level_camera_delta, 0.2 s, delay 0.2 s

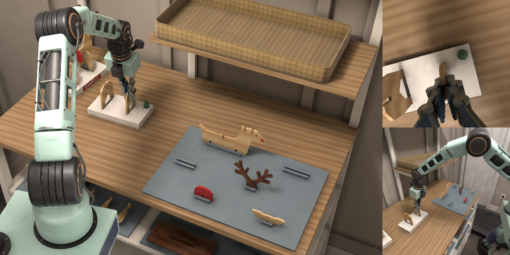R -204 1168 1477, 5 98 17, 92 2 -40, 5. Base. Camera 2085, 0 67 75, 100 0 0

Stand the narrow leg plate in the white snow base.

R499504501499500499495 B500500500
